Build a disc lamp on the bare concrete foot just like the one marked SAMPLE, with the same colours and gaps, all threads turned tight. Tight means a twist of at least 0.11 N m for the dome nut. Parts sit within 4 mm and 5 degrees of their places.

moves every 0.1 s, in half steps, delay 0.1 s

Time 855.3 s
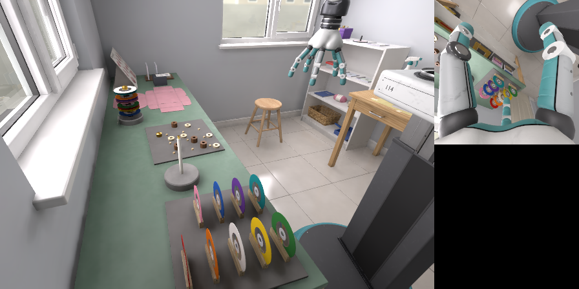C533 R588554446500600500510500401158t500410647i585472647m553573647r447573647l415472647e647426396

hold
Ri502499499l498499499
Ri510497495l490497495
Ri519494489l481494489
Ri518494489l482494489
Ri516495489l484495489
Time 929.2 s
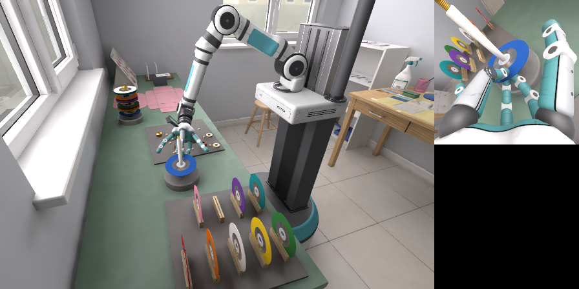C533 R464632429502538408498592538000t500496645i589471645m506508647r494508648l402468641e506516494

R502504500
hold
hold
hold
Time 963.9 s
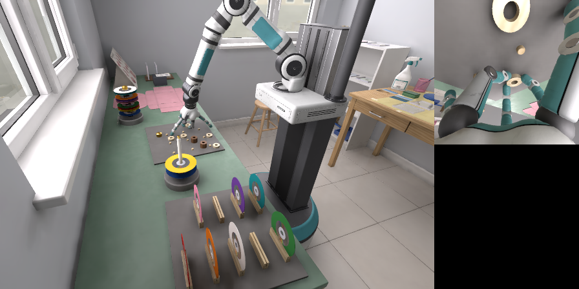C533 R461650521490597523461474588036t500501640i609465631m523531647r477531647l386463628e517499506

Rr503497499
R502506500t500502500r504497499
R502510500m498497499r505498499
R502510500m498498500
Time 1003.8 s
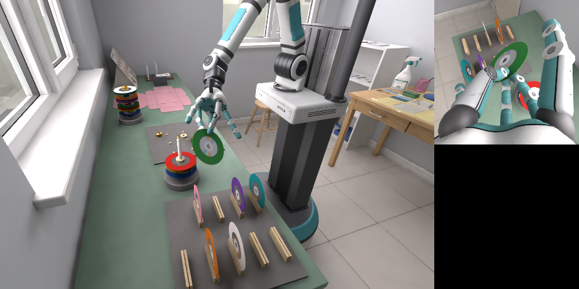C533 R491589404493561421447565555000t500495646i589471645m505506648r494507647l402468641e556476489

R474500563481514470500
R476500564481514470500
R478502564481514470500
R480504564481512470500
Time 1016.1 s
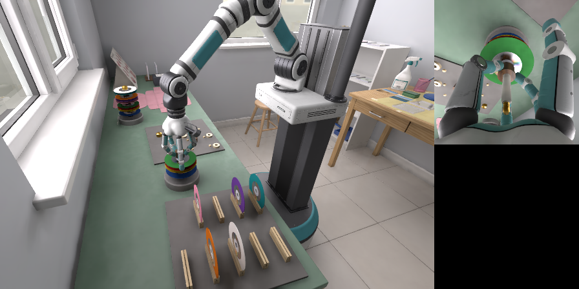C533 R465619417500600501401500511029t500478645i590471645m513518646r487518646l411471645e532497467

hold
hold
Rm498496498r503494497
Rt500506498r502495498
Rt500502499m499499499r501498499
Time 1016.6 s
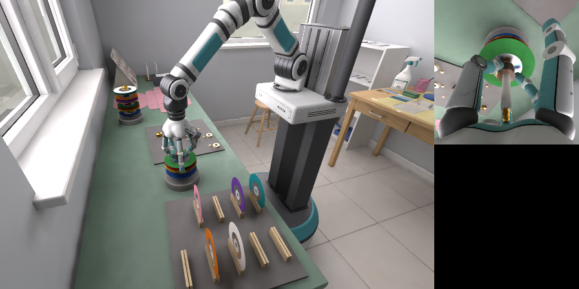C533 R464621417500600501401499511029t500477646i590471645m513517646r486518646l411471645e531498467

Rt500500499m500501500r500501500
Rt500499500
Rm501501500r499501500
Rt500499500m501501500
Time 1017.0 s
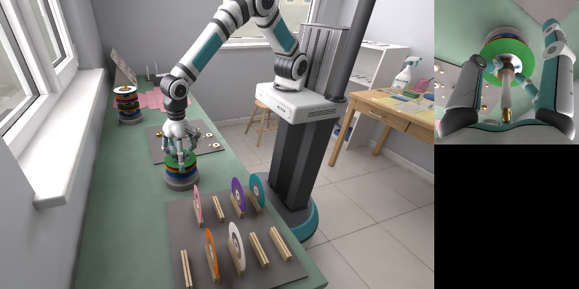C533 R464621417500600501401499511031t500476646i590471645m513518646r486519646l411471645e531498467

Rt500498500i502500499m502502500r498502500l498499499
hold
Ri507498496m502502500l492497496
Rt500499500i513496492m501502500l488496493
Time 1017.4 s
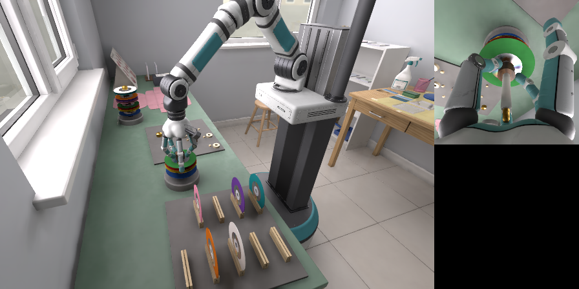C533 R464621417500600501401499511036t500474646i591471645m515520646r484521646l410470644e531498467

R502494502i513496492r500501500l487496492
R502470502i513496491m501501501l488496491
R502440504i510496492r500501501l490497493
R500416504t500499500i507497494l493498495
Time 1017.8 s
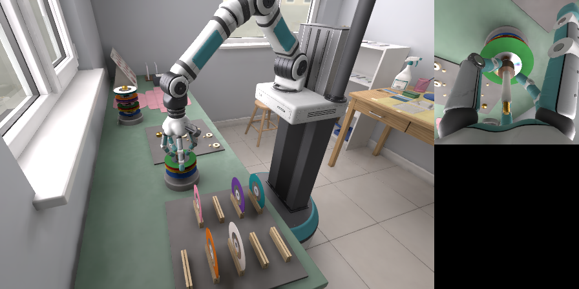C533 R465617416499600501401499511038t500473646i607466635m516522646r484522646l395466635e532497467

R500408504i504499496l495498496
R500404502l497499497
R504408496500498500500i502500498
R514430473498492504500i504499496
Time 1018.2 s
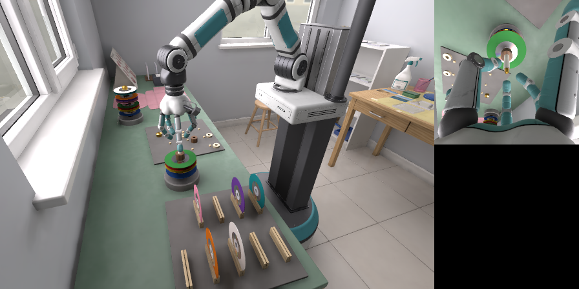C533 R464597417499600500401499511040t500472646i609465632m516522647r484522647l388463630e538490472

R525462448495488507500i504498496
R534504431493484509500
R535536425493482511500i504499496
R537552422493480511500i503499497
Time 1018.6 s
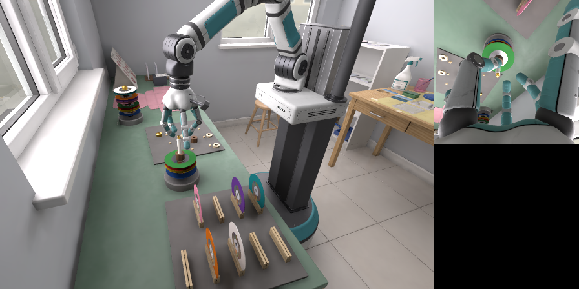C533 R470593404494600496400494501040t500472646i611464631m516522647r484522647l387463629e542488470

R537554422491480511500
R537552422491482513500
R535550425493482513500
R532544433493484511500
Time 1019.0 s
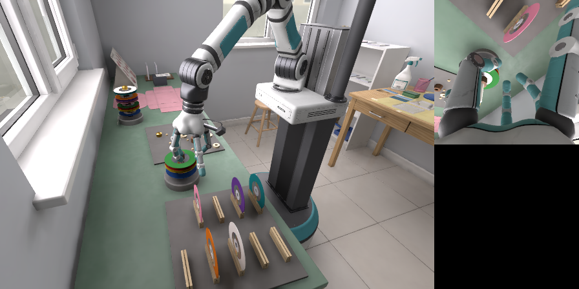C533 R477605387486599490402485488040t500472646i612464630m516522647r484522647l387463629e544492462

R529540443495486510500
R524532454495488509500
R519524462497492506500
R514516475496494504500
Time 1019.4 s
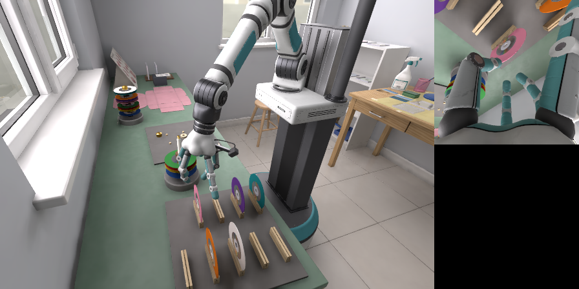C533 R482613374481597486405478479040t500472646i612464630m516522647r484522647l387463629e545497454

R511510483
R505504493498498502500
hold
hold
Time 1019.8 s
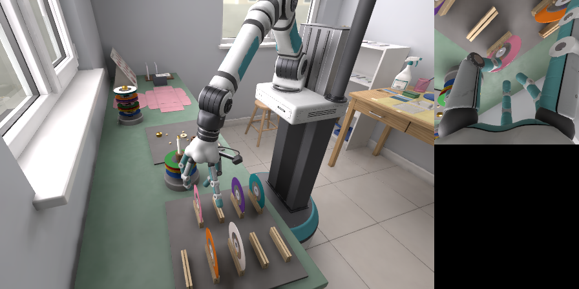C533 R484615371479597484406476477040t500472646i612464630m516522647r484522647l387463629e545499452

hold
hold
hold
R500496504
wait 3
R500514504t500503501i501500499m497497500r502496500
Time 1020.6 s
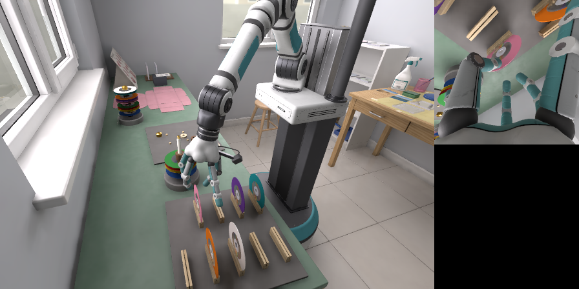C533 R484615371479597484406476477040t500472646i612464630m516522647r484522647l387463629e545498452

R500530504500498500500t500504501m497496500r503495500
R500534504t500505500m496495500r504495500
R500526504t500506500m497495500r504495500
R500516504t500506500m496495500r504495500
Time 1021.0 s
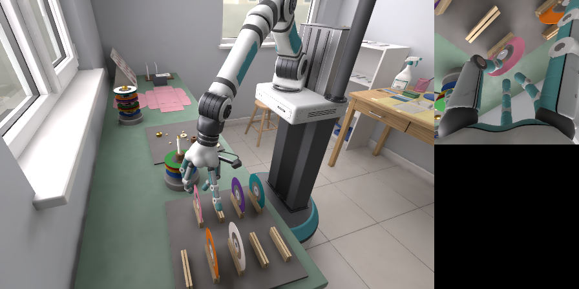C533 R484620371479597484406476476031t500476647i611464631m514519647r486518647l387463629e544501450

Rt500505500m496495500r504495500
Rt500506499m496495499r504495499
Rt500506499m496495499r504495499
Rt500505500m497495500r504495500
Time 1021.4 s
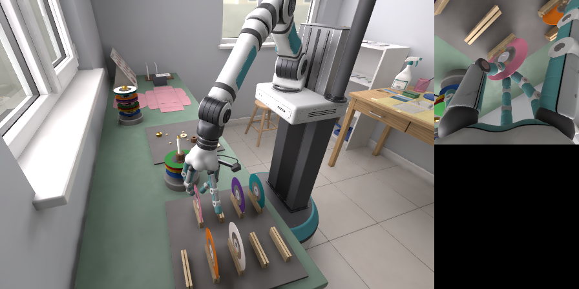C533 R483623372479597484406476476017t500483647i611464631m509513647r491513647l387463629e544502450

Rt500504500m497496500r503496500
Rt500504501m497496500r503495500
Rt500505500m495495500r505494501
Rt500505500m495494502r505494501
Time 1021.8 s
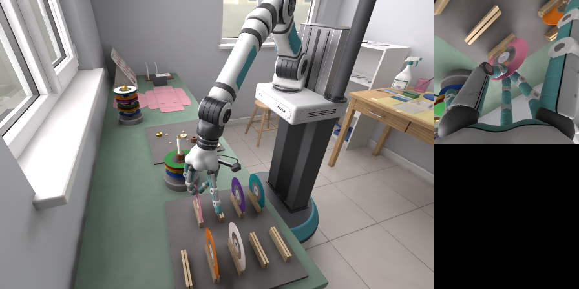C533 R483623372479597484406476476006t500489647i611464631m507508647r493508648l387463629e544502450

Rt500506500
Rt500505497i501499499m495495494r506494494l501501501
Rt500509493i498500501m492491489r509490490l505502505
Rt500512490i495502504m490489487r511488488l506502505
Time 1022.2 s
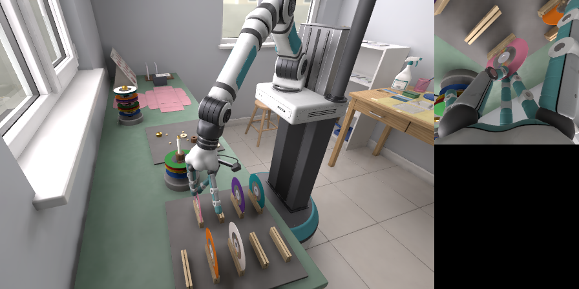C533 R483623372479597484406476476000t500493648i611464631m506506651r494506651l388463629e544502450

R502492502i494502505m490490490r510488490l506502505
R502472502t500510493i494502505l506502505
R502446502t500510494i494502505l506502505
R500424504i494502504l506502504
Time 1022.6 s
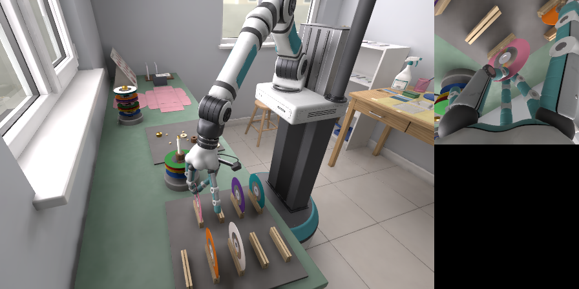C533 R484621372479597484406476476000t500494645i605466636m506506648r495505648l394466635e544501450

R501410506498502500500i494502504l506502504
R501398510496506498500t500510494i495502503r510489492l507502504
R502396518492512497500i494502503l507502504
R501414528483520493500
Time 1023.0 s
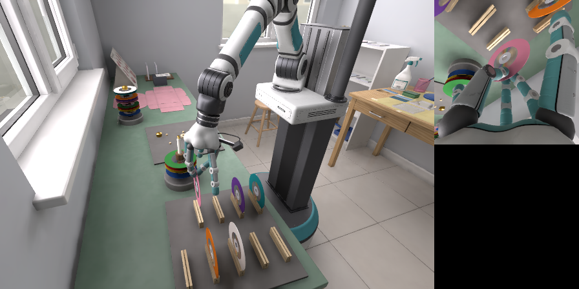C533 R484602372479596483405476478000t500494645i598468641m506506648r495505648l402468640e548493457

R499442536477526492500i495502503m490489491l505502503
R500470540477530492500i495502502l505501502
R501488538477530492500
R499496538475528490500
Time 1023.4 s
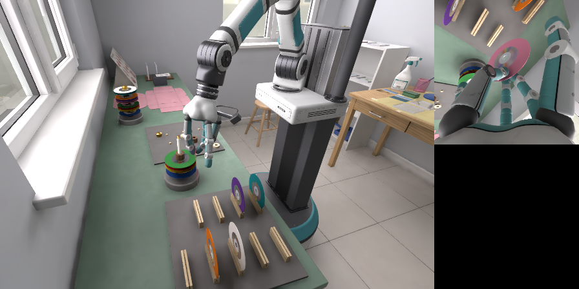C533 R483589379480594473402479499000t500494645i592470644m506506648r495505649l409470644e553484468

R500498540475528488500
R500498542477528488500
R500498540477526486500
R499498538477526486500
